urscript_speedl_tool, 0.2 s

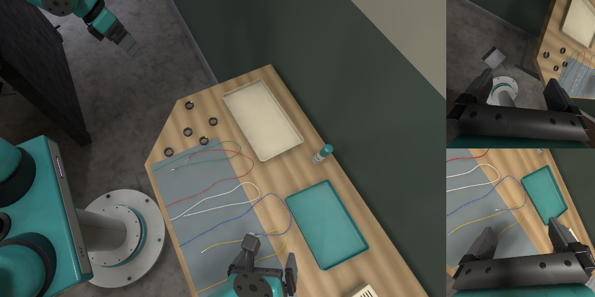R 84 554 -33, 40 76 52, 89 -46 -2, 94. L -275 528 541, 49 87 -7, 50 -35 -79, 94. Camera 686, -1 93 37, 100 1 0

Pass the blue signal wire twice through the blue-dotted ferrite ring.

speedl(in_tool([0.000, 0.000, 0.000, 0.00, 0.00, 0.00]), a=5) # right
rq_move(109) # right
speedl(in_tool([0.000, 0.000, 0.000, 0.00, 0.00, 0.00]), a=5) # left
rq_move(103) # left
